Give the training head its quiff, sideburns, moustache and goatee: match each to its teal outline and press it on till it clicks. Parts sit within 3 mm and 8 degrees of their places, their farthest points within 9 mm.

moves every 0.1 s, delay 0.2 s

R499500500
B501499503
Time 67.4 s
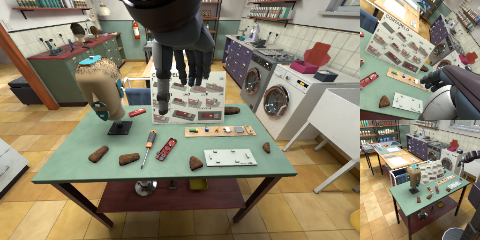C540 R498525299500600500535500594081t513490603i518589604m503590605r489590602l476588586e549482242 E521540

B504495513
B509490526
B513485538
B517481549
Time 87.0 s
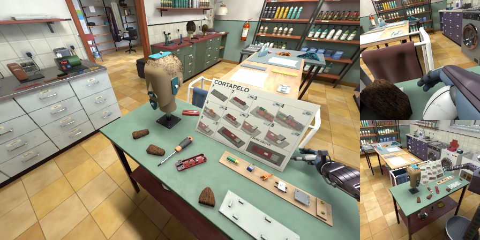C540 R631628345462564566588503547067t513499604i520579606m505579605r491534555l482533550e608572248 E521540

R492503511t500499500i500501500m500500499
R495501507t500499500i500499500m500499500
R496500504
R498499502i500499500
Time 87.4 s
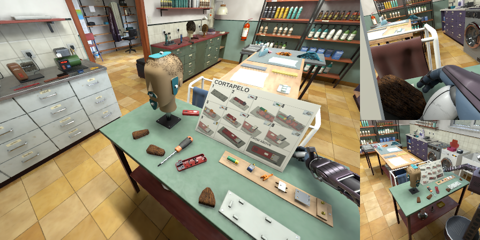C540 R627631351462564566588503548063t513503605i520578606m505578605r491534555l482533550e605574253 E521540

hold
hold
Rt500504500i500496500m500495500
hold
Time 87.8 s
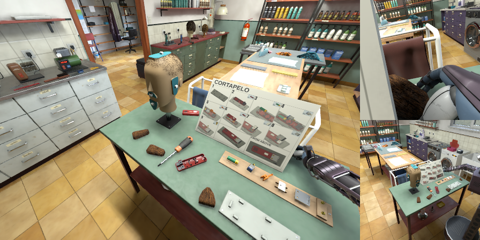C540 R627631352462564566588503547063t513502605i520577606m505577605r491534555l482533550e605574254 E521540

Ri500496500m500495500
Rt500504500i500496500m500495500
Ri500496500m500495500
Rt500504500i500496500m500495500
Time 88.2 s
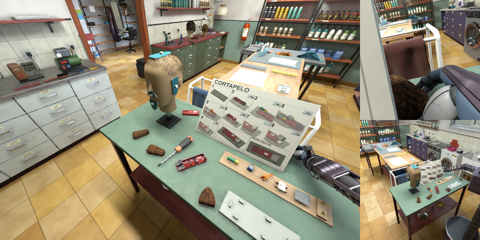C540 R627631352462564566588503547054t513506605i520573606m505571605r491534555l482533550e605574254 E521540

Rt500504500i500496500m500495500
Ri500495500m500495500
Rt500504500i500495500m500495500
Rt500499500i500500499m500495500
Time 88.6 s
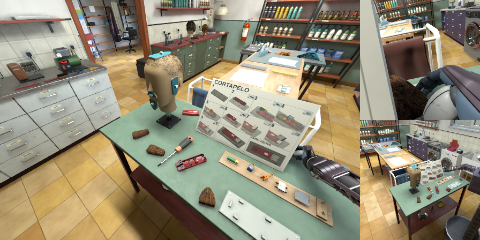C540 R627631352462564566588503547044t513510605i520568606m505565606r491534555l482533550e605574254 E521540

Ri500501500m500494500
Rt500500499i500499500m500499500
Rt500508499i500496500m500498499l501500499
Rt501515498i499493499m500496498r500500498l501500498
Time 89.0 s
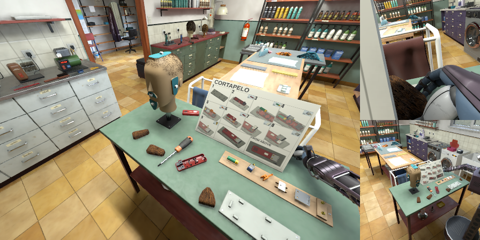C540 R627631352462564566588503547044t513508605i520568605m505561606r491534555l482533550e605574254 E521540

Rt501517498i499492499m500493497
R499495498r500500497l501500498
R500492496t501516498i500491499m500491497l501500498
R501491492r500500498
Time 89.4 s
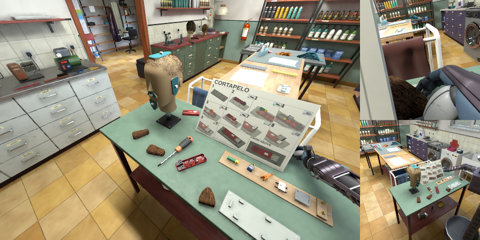C540 R627631352462565566588503547040t513512604i520566605m505562605r491534553l482533548e605574253 E521540

R504494487r500500498l500500498
R506495481
R508495475i499494499r500500498l500500498
R509496470500499500500
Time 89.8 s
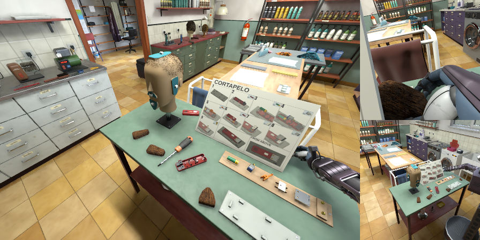C540 R629628347462565566588503547037t513513604i520564605m505561605r492534551l482533546e608572248 E521540

R510498467500498500500r500501498l500501498
R510499466500496500500
R509499466500495500500
R510500465500494500500r500501498l500501499
